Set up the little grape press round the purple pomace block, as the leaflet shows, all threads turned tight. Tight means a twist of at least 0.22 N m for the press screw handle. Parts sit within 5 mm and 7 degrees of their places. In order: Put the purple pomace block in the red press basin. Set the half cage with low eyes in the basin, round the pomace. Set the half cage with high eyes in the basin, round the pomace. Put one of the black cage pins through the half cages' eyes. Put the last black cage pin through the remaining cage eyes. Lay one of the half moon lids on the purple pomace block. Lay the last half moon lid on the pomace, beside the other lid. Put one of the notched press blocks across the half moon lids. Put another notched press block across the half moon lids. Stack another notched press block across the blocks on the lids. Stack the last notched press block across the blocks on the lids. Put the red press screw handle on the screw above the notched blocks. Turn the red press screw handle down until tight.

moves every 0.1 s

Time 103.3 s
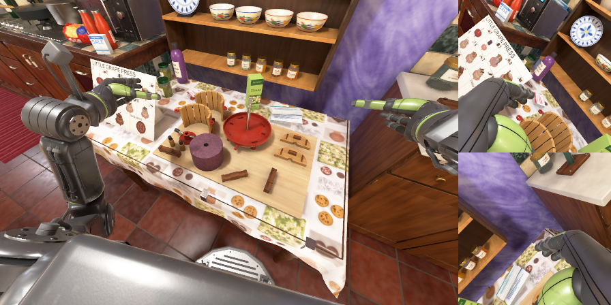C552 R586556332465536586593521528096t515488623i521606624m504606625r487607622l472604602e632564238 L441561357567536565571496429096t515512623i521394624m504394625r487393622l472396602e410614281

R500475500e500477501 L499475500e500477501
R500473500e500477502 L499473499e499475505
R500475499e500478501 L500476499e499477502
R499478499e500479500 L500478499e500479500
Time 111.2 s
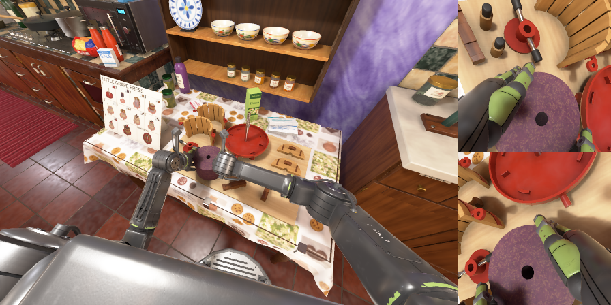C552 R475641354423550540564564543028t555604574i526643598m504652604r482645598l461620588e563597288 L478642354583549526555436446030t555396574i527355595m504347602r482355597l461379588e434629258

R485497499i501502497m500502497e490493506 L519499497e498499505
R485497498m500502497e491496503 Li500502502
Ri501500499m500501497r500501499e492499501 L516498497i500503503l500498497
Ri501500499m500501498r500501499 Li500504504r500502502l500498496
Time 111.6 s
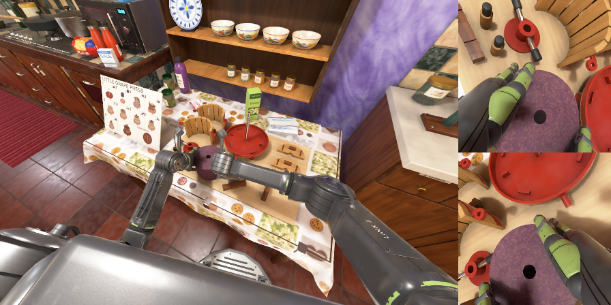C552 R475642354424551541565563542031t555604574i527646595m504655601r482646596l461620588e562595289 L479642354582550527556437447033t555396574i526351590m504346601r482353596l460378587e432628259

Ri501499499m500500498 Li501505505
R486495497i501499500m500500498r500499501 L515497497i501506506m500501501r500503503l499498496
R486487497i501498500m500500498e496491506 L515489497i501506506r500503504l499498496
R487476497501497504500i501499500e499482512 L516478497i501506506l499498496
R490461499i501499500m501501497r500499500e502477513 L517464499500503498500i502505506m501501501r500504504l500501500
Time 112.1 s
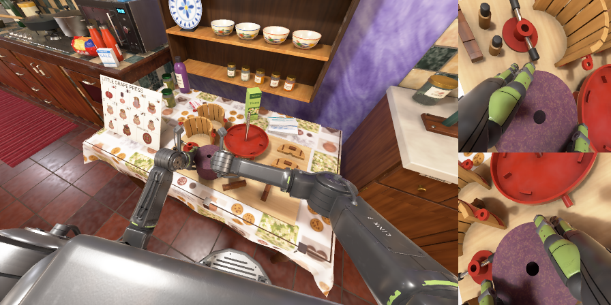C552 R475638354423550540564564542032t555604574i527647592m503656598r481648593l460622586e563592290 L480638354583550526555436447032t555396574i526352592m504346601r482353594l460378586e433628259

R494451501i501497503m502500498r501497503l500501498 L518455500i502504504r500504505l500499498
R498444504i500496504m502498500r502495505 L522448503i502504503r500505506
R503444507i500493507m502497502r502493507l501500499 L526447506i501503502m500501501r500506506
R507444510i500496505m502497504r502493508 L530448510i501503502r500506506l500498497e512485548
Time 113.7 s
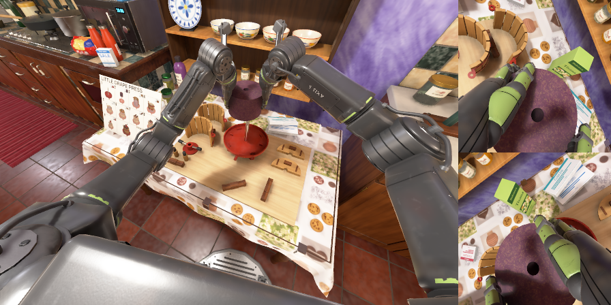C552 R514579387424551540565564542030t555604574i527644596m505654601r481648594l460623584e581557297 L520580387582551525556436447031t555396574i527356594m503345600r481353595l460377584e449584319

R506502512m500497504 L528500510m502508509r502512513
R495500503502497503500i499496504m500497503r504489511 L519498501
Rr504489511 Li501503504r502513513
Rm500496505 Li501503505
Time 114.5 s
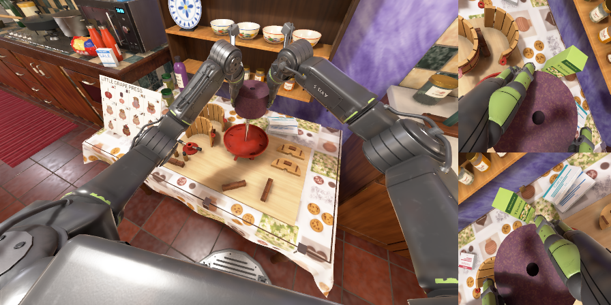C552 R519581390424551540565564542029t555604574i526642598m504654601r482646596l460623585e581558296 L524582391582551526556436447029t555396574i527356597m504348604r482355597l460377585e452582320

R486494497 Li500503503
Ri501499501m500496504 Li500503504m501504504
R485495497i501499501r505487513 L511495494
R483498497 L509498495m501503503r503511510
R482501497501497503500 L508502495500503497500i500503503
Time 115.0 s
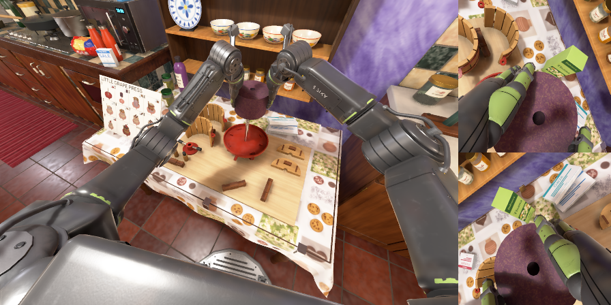C552 R519582391424551540565564542029t555604574i527643597m504653602r482646595l460623585e581558297 L524583391582551526556436447029t555396574i527355595m505349604r482355597l460377585e451582320

R483504497i500498503r505486514 L509505494i500503503m500502502r503512510
R484505497 L510506494i500503504r503512511
R485506497i500499502r505485515 L511506495i500504505m500502502
R486509496 L511508495r503511511
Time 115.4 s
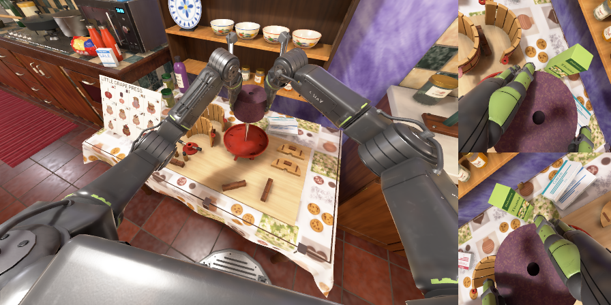C552 R518587391424551540565564541030t555604574i527644596m504653602r482646596l460623585e580560296 L523587391582550526556436447030t555396574i527354595m505348604r482355597l460377585e451585318

R486518496r505485515 L512518494500502498500
R485527497 L512528495r503512512
R486535498i500496504r505485514 L512536495m499502502r503513513
R485538497r505486514 L512539495e500518489
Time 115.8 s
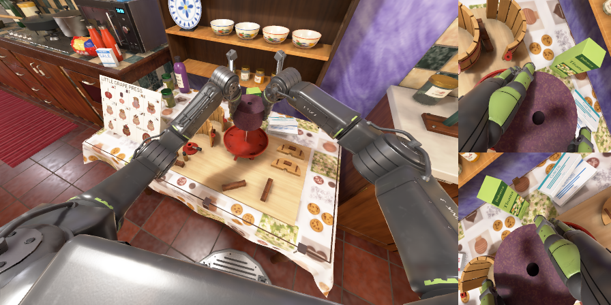C552 R518600391424551540564564541029t555604574i527644596m504652603r482646597l460623585e580567295 L523601391582551526556436448029t555396574i527356597m505348604r482355597l460377585e449592315

R485539497 L512540495m499500501e500516490
R486538497i501498502m501499501 L511540495
R486537497r505486513 L512538494m499500501
R486532497i501498502 L512533495i500504504m499501501
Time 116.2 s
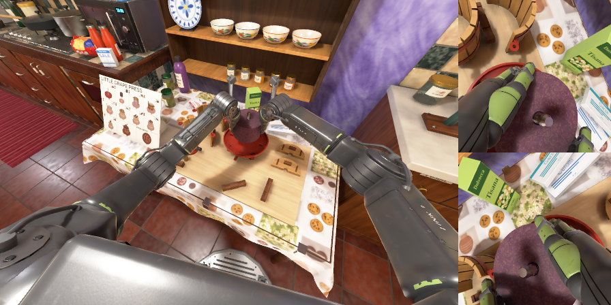C552 R518619390423551540564564542028t555604574i527642598m505653602r482646596l460623585e578576294 L523620391582551525556436448030t555396574i527357597m505346602r483355597l460377585e448599310

R486523498 L512524495m499500500
R486514498i500498503m500498502r505484515 L512515495m499502502
R486508497r505483515 L512507496r502512511
R485504497i500499502m500498503r505483515 L512504496m499503503
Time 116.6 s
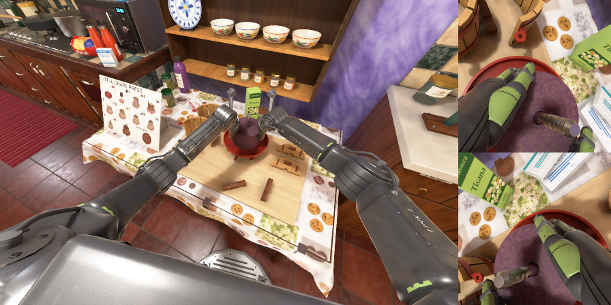C552 R518629390423551540564564542029t555604574i527643597m505652602r483646596l460623585e576581293 L523631390582552525556436448029t555396574i526359599m504345601r482356598l460377585e449602307

R485498498m500499502r505483515 L512498496i501501501m500502502r503511511
Ri499499501r504483515 Lm500503503r503511510
Ri498499501m500499501r504483515 Li501500500m500502501
Rm500499501 Lm499503503r502510510
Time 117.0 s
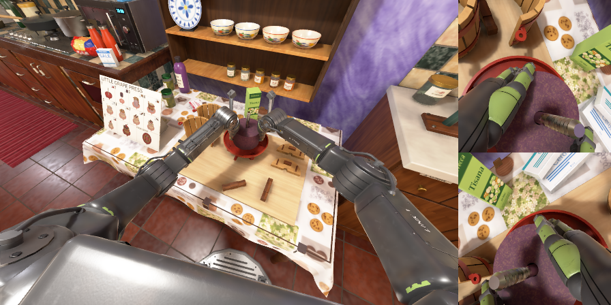C552 R518630391424551540565564542029t555604574i528643597m505653603r483645597l460623585e575581293 L523631391582552525557437447029t555396574i527359599m505346601r482356599l460377585e449602308

Ri498499501 Lm499502501r502510509
R485495497r504482516 Li500499500m499504502
Lm499502501r502509509
R486495497501498504500 Li500500501m499502499
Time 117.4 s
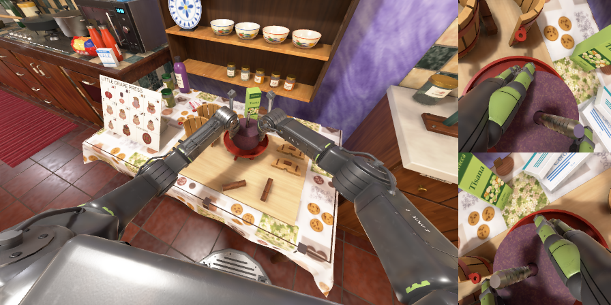C552 R518630391424551540565564542029t555604574i527643597m505653603r483645597l460623585e575581293 L523631391582552525557437447030t555396574i527354594m504348603r482356598l460377585e449602308

Rm499500500r503482516 Li500502502m500499498
hold
R489495498r503483516 L511496496i499503504m501499500
R496495497i499500501 L503496496i499504505r502509509
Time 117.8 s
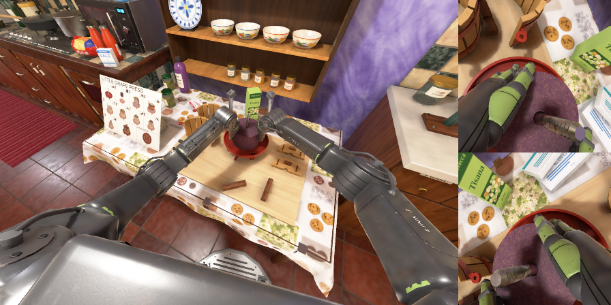C552 R518630391424552540565563542029t555604574i526643597m504653602r483645597l460623585e576581293 L523631391582551525556436447031t555396574i528353593m504347601r483356599l460377585e449602308

R506495496 L494495497i499504505r502509508
R514495496i500500499 L485495498i499505505m500500501e484500499
R521494494501498502500i501501498r502488509 L478492498500501499500i499502501r502507506e481498500
R527489488501496499500m501501499r501494504 L476481492499500503500i500497496r501501501e481495502
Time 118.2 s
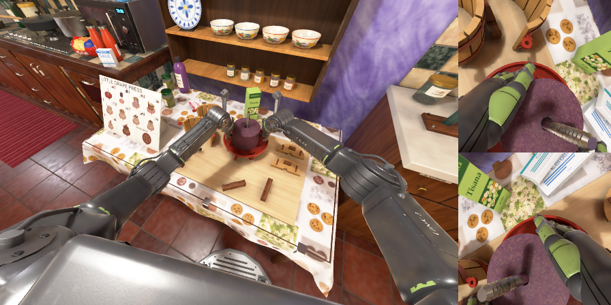C552 R524629390422549539563565544028t555604574i526642599m504653603r486630611l460623585e581581291 L517630391583550524554435446027t555396574i526361603m505347602r484364606l460377585e442603307

R533484481502494496500i501502497r498507494 L480467486498499508500i500496496r499494494
R534477474504491493500r497513489 L489455482497501513500r498492492
R533473468505489491500r497513488 L496448481496503516500i501497496r498493493
R532473465505488490500r498508491 L494448487497506517500i501497496
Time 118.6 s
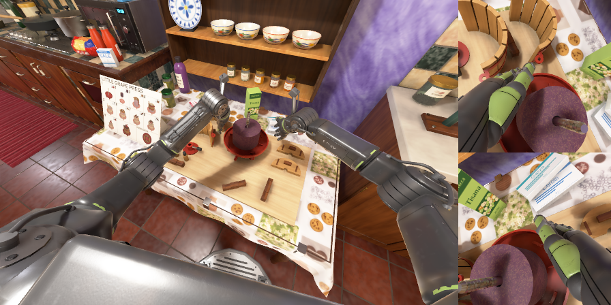C552 R538621380423555532563556554028t555604574i526641600m505654602r483640602l460623585e599577283 L511614384574564521564443448029t555396574i526358599m505347602r483357599l460377585e439596312

R531474463506488490500r499504495 L486451495498509517500i500498498
R529477462506488490500r500502498 L474461506499511515500i500500499e493465518
R530479461507488490500 L465469514501513513500i500501501e485468513
R530481461507487491500 L457477519502515512500e480474508
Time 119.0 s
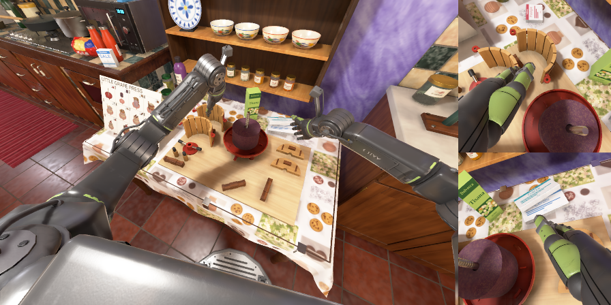C552 R552612364427564525560540570028t555604574i526641600m505654602r482645597l460623585e615571269 L500598386560579510567458439029t555396574i527357597m505347602r482356598l460377585e436582320

R530482460508487492500 L453482522503516510500e476478504
R530483459509488492500 L451487522504517508500
R529484458509488492500 L450489520505517506500
R529485458509488492500 L448490517506517505500
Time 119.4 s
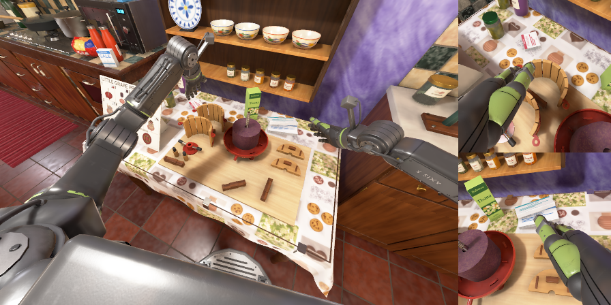C552 R565605346432570521550523584028t555604574i526641600m505654602r482645597l460623585e628565249 L479592395551586500554469422029t555396574i527356597m505347602r482356598l460377585e425575320

R530485458510488493500 L447491514507518505500
R529485459510488494500 L446491510507518504500
R526486462510489494500 L446491506506518502500
R520489471508492495500 L446491503506518501500
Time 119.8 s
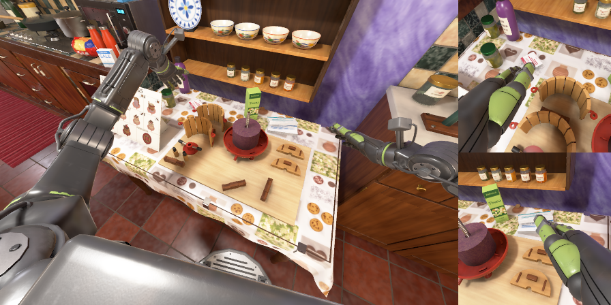C552 R578599329435574521536505593028t555604574i526641600m505654602r482645597l460623585e634558226 L456588400545589495532479408029t555396574i527356597m505347602r482356598l460377585e413572316

R513493481505495497500 L447491500506517501500
R506496490502497499500 L447490497506517501500
L453490495506517501500
R500500500 L463492495505513500500
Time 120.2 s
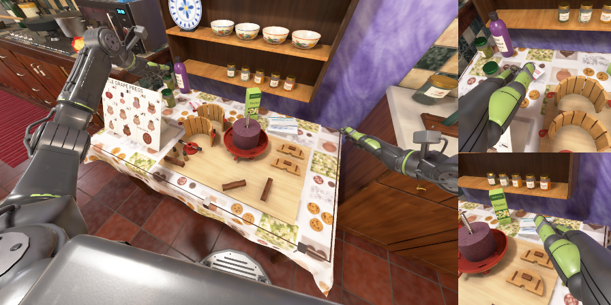C552 R582597324436574521531500595028t555604574i526641600m505654602r482645597l460623585e634556219 L435585400543590491507487401029t555396574i527356597m505347602r482356598l460377585e404569311

R500500500500500500500 L476494495503509500500
L489496496
hold
L500499499500500500500
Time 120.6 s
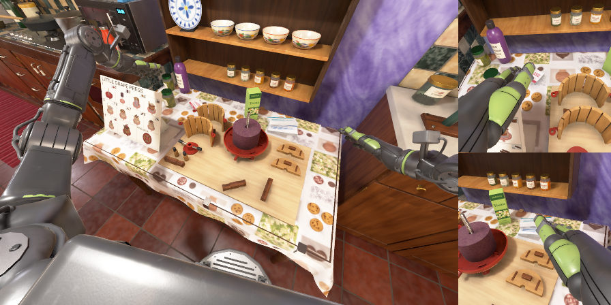C552 R582598324436574521531500595028t555604574i526641600m505654602r482645597l460623585e634556219 L428583399542590490499490401029t555396574i527356597m505347602r482356598l460377585e402568310

hold
hold
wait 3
R499500498
hold
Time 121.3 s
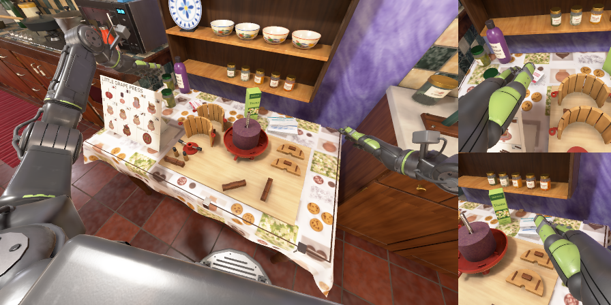C552 R582598324436574521531500595028t555604574i526641600m505654602r482645597l460623585e634556219 L428583399542590490499490401029t555396574i527356597m505347602r482356598l460377585e402568310

hold
hold
B501503495
B505510484
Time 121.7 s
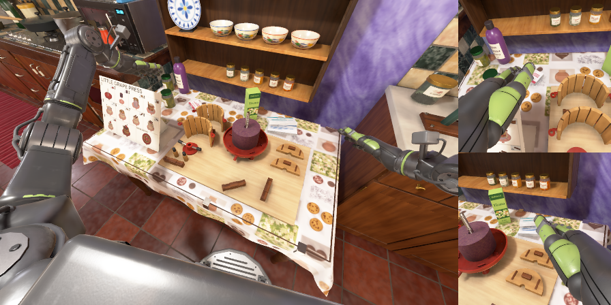C552 R582598324436574521531500595028t555604574i526641600m505654602r482645597l460623585e634556220 L428583399542590490499490401029t555396574i527356597m505347602r482356598l460377585e401568310

B511520468
B516529453
L496502503 B520536441
B524541433
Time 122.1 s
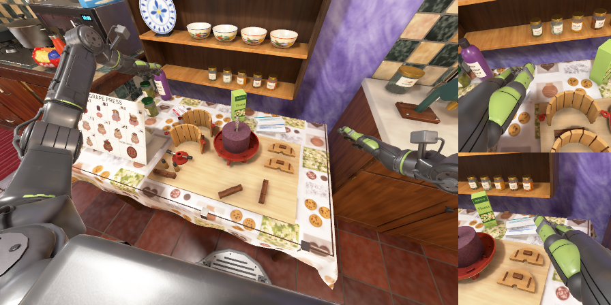C552 R582598325436574521531500595028t555604574i526641600m505654602r482645597l460623585e636556222 L428583399543590490499490401029t555396574i527356597m505347602r482356598l460377585e401568307

B525543430
B525543430
B522539435
R502499498 B519534443
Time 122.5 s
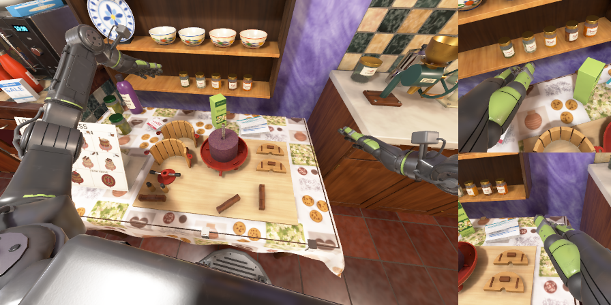C552 R582598324437575521531500595028t555604574i526641600m505654602r482645597l460623585e637556220 L428584399543590490499489401029t555396574i527356597m505347602r482356598l460377585e403568306

B515527455
B511519468
B505509484
hold
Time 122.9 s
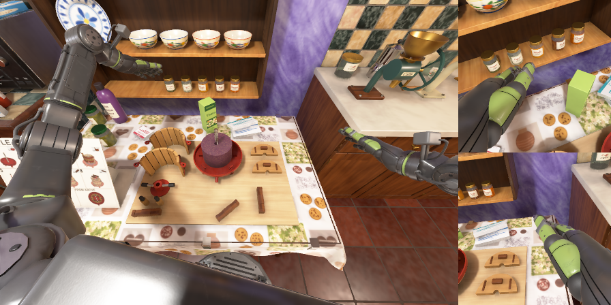C552 R583598323437574521531500595028t555604574i526641600m505654602r482645597l460623585e635555217 L429584398542590490499489401029t555396574i527356597m505347602r482356598l460377585e403568309

hold
hold
hold
hold
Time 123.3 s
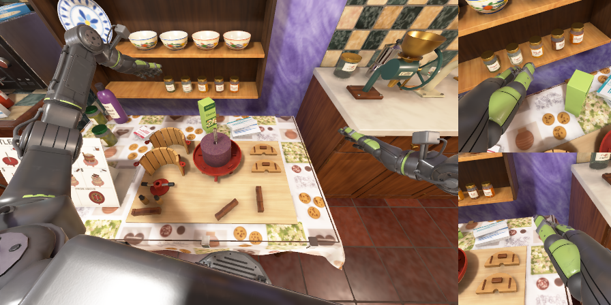C552 R582598324436574521531500595028t555604574i526641600m505654602r482645597l460623585e634556219 L428583399542590490499490401029t555396574i527356597m505347602r482356598l460377585e401568311

hold
hold
hold
hold
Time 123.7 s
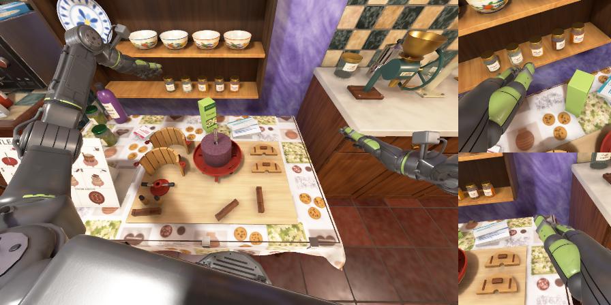C552 R582598324436574521531500595028t555604574i526641600m505654602r482645597l460623585e634556219 L428583399542590490499490401029t555396574i527356597m505347602r482356598l460377585e402568310

hold
Lt506504502i500503503m500501501
Lt521524515i499510511m500509508r500512511l500503504
Lt520553533i498524521m501522517r503557523l504529518
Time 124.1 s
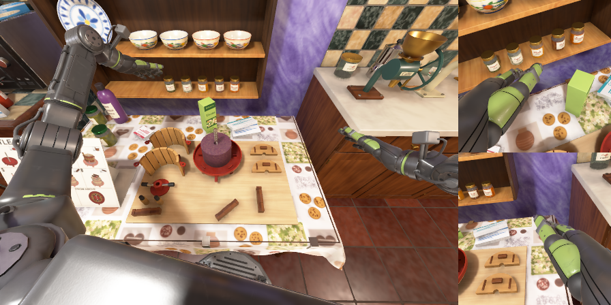C552 R582598324436574521531500595028t555604574i526641600m505654602r482645597l460623585e634556219 L428583399542590490499489401036t569409583i526363604m505353608r483363605l460380588e402568310

Lt493579545i497532523m502535519r506594498l513569510
Lt448590536m502535514r507585457l518576477
Lt443566517i499515507m501524506r505545450l512551459
Lt463536502m500511502l508515466
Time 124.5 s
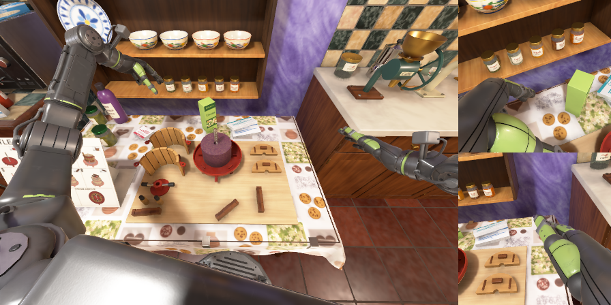C552 R582598324436574521531500595028t555604574i526641600m505654602r482645597l460623585e634556219 L428583399542590490499490401095t526504625i524395625m507392625r490460573l477462568e402568310

Lt488515497l504501489
Lt493505498r500500495l501499496
L500502499t494489500i500507500m500509500l501499497
L500512499i500510500m500512500
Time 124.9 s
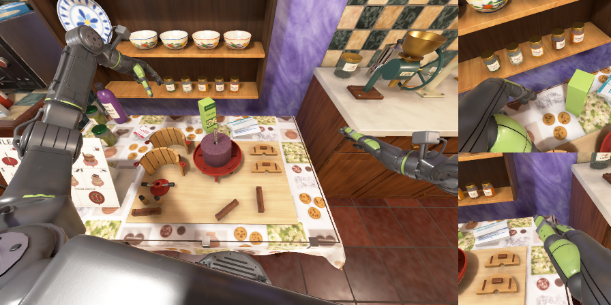C552 R582598324436574521531500595028t555604574i526641600m505654602r482645597l460623585e634556219 L428584399542590490499489401092t516507623i523402626m506398625r490460566l479461560e402568310

L500524500t499486501i500510500m500512500l500500499
L500538501i500510499m500512500
L500549501t500488501i500511500m500512500
L501553500t500492499i500511500m500512500
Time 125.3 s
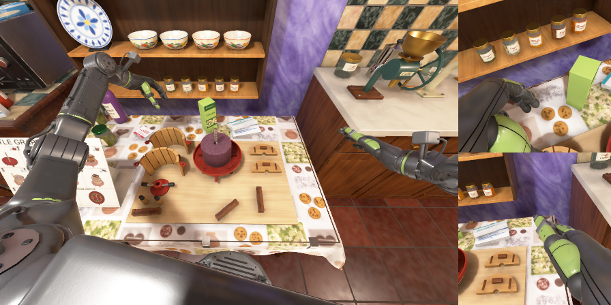C552 R582598324436574521531500595028t555604574i526641600m505654602r482645597l460623585e634556219 L428602400542590490498489401061t515491626i523416625m506414625r490460566l478461560e401575308

L502553500500501500500t499500498i500512500m500512500
L503552499t500495499i500512500m500512500
L503547498t500492499i500511500m500512500
L502535498t500490500i500505500m500505500
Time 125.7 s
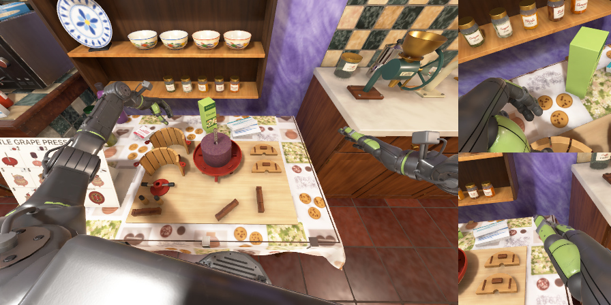C552 R582598324436574521531500595028t555604574i526641600m505654602r482645597l460623585e634556219 L429624399542590489497489401040t515484624i523430626m506429625r490460566l478461560e404584305

L501523498t500489500i500503500m500504500
L500510499t500496499i500504499m500503499
L500502499t500499500i500501500m500501500
Lt500495499i500502499m500502499
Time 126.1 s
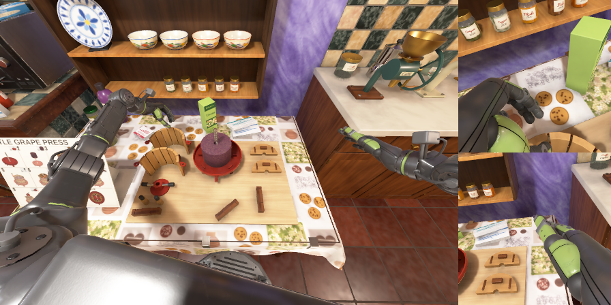C552 R582598324436574521531500595028t555604574i526641600m505654602r482645597l460623585e634556219 L429629399542590489497489401031t515479624i523433625m506432625r490460566l478461560e405586305

Lt501483497i499507499m500507498r500499498l500500498
L499501498t500498500i501500500m500501500r500499500l501500500
L496506496500499501500t500502501i501497501m500498501r500500501
L494512495l500500501
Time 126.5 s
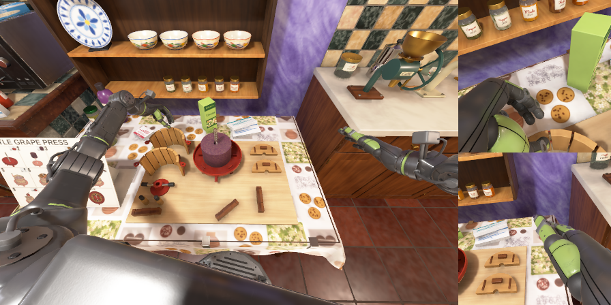C552 R582598324436574521531500595028t555604574i526641600m505654602r482645597l460623585e634556219 L428631399541590490498489401025t515473624i524433625m506433625r490460566l479461559e405587304

L496516496
L499517498
L500515499
L500510499
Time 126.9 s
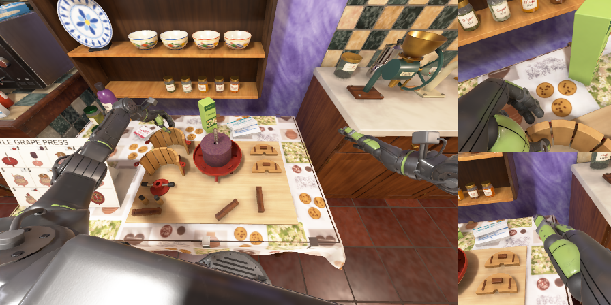C552 R582598324436574521531500595028t555604574i526641600m505654602r482645597l460623585e634556219 L428638398542590489498489401027t515474624i524432625m506432625r490460566l478461560e406589304

L500504499
hold
hold
Lt500497500i500503500m500502500
Lt500494500i500505500m500505500
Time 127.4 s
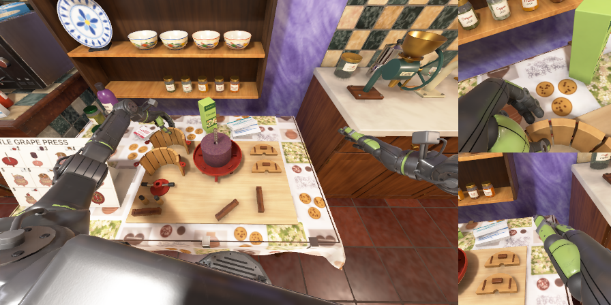C552 R582598324436574521531500595028t555604574i526641600m505654602r482645597l460623585e634556219 L428639398542590489498489401026t515474624i524432626m506432625r490460566l478461560e406590304

Li500506500
Lt500495500i499506500m500505500
Lt500496500i499506500m500505500
Lt500496500i500506500m500505500
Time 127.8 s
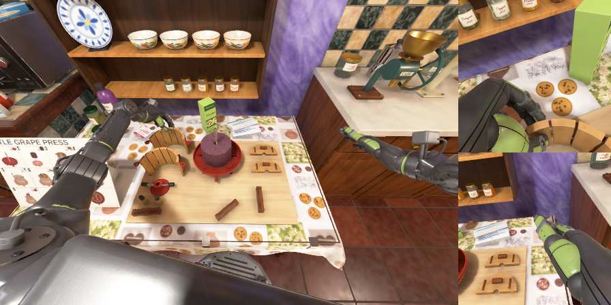C552 R582598324436574521531500595028t555604574i526641600m505654602r482645597l460623585e634556219 L428639398542590489498489401013t515467624i524440626m506439625r490460566l478461560e406590304

Lt500496500i500506500m500505500
Lt499500500i500501500m500502500
Lt500492497i499504498m500503498r500500499
Lt501483494i498508497m499506497r500500497l501500497
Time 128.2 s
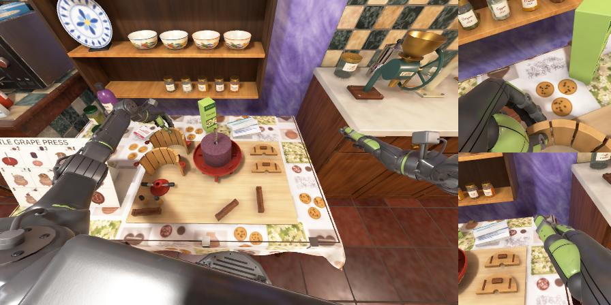C552 R582598324436574521531500595028t555604574i526641600m505654602r482645597l460623585e634556219 L428639398542590489498489401008t515466624i524443626m506442625r490460566l478461559e406590304

Lt503475490i498512495m499510495
Lr500500497
Li498512495m500510495r500500497l501499497
L500491500501499500500r500500497
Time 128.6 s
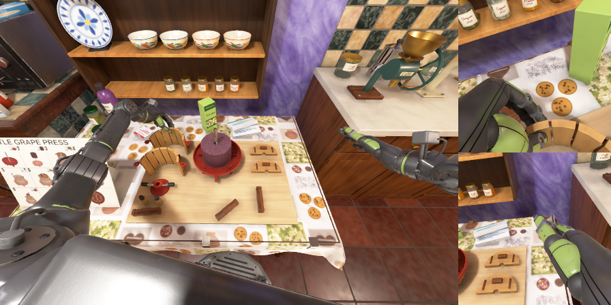C552 R582598324436574521531500595028t555604574i526641600m505654602r482645597l460623585e634556219 L428639398541590490499489401006t515465624i524444625m506442625r490460562l479460555e406590303

L501481500r500500497
L508467504500497500500t504476490r500500497l500500498e495488504
L516456509499494500500
L525453514500492500500i497510496m499511495r500499498l500500498
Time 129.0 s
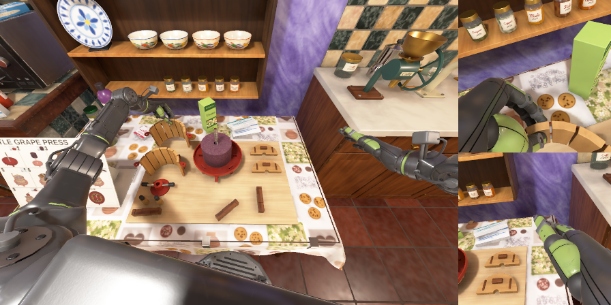C552 R582598324436574521531500595028t555604574i526641600m505654602r482645597l460623585e634556219 L432625401542591493505490401006t514465624i524445625m507442625r490460559l479460553e405586305

L532456515500491500500
L539461514499492500500
L545466513499493499500t505476490r500499499l500499499
L549476510500495499500
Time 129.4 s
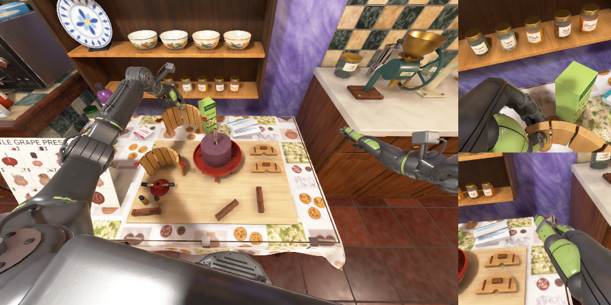C552 R582598324436574521531500595028t555604574i526641600m505654602r482645597l460623585e634556219 L450610408543590497517489402006t514465624i524445625m507442625r490459557l479459552e412581312

L553484507500497500500
L554494502500500500500t506476490r499499499l500499499
L554502497500504500500
L551512490500509500500
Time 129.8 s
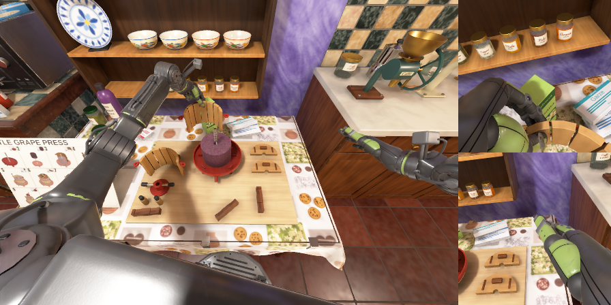C552 R582598324436574521531500595028t555604574i526641600m505654602r482645597l460623585e634556219 L473609408543590496514489402006t515465624i524445625m507442625r490458556l478458551e424581317

L545519485500512500500
L534520483500512500500e510510498
L521515486500510499500
L509509491500506499500
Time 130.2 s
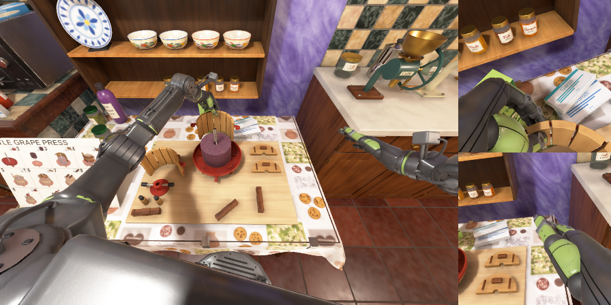C552 R582598324436574521531500595028t555604574i526641600m505654602r482645597l460623585e633556219 L486617402542590489498489401006t515465624i524445625m507442625r490458556l478458551e429585317

hold
L500499498500501500500
L499498499
hold
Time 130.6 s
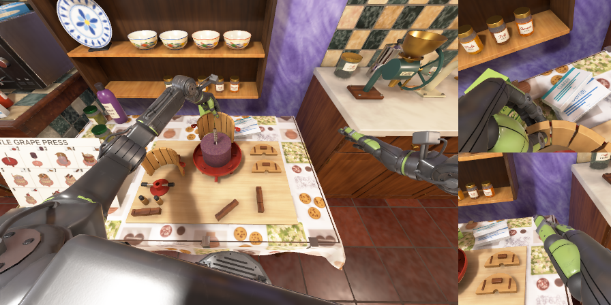C552 R582598324436574521531500595028t555604574i526641600m505654602r482645597l460623585e634556219 L487618402541590489497489401006t515465624i524444625m507442625r490458556l478458551e429586317

hold
hold
hold
L498498499
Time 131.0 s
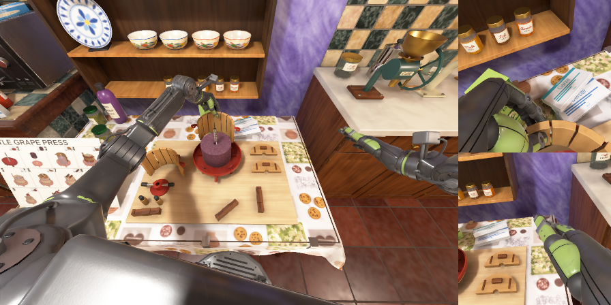C552 R582598324436574521531500595028t555604574i526641600m505654602r482645597l460623585e634556219 L487618402541590489497489401006t515465624i524444625m507442625r490458556l478458551e429586317

hold
L498498499
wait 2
L498503494498496498500
L496507488496493496500
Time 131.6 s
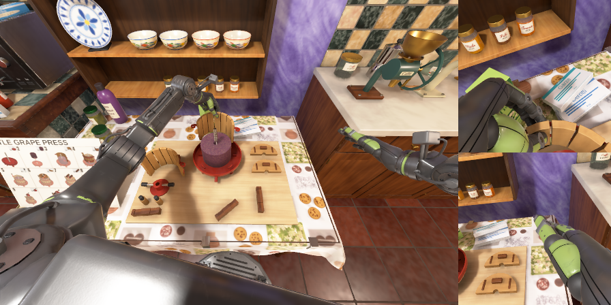C552 R582598324436574521531500595028t555604574i526641600m505654602r482645597l460623585e634556218 L486619401543590489499489401006t515465624i524445625m507442625r490458556l478458551e428587316

L497507480497495497500
L498504475t507475490r500499499
L499504476499500500500
L499504482
